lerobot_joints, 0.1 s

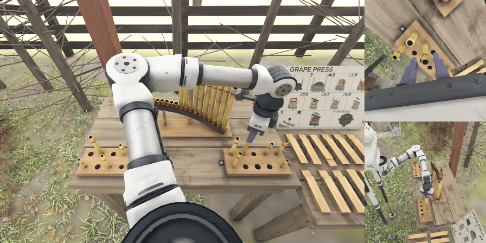R joints -25 104 90 116 78 84 -151, 605 -244 151, 0 0 -100, 88 -48 0, 34. Torso joints 602. Base. Head 0 49. Camera 248 0 630, 66 0 -75, 0 -100 0
{"j1.pos": -25.0, "j2.pos": 103.5, "j3.pos": 90.3, "j4.pos": 116.0, "j5.pos": 77.9, "j6.pos": 83.6, "j7.pos": -151.4, "grip.pos": 31, "t1.pos": 601.7, "forward.pos": 0.0, "left.pos": 0.0, "turn_left.pos": 0.0, "pan.pos": -0.1, "tilt.pos": 48.8}

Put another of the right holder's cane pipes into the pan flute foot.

{"j1.pos": -24.7, "j2.pos": 102.3, "j3.pos": 92.5, "j4.pos": 116.4, "j5.pos": 80.0, "j6.pos": 82.0, "j7.pos": -151.9, "grip.pos": 31, "t1.pos": 601.8, "forward.pos": 0.0, "left.pos": 0.0, "turn_left.pos": 0.0, "pan.pos": -0.2, "tilt.pos": 48.8}
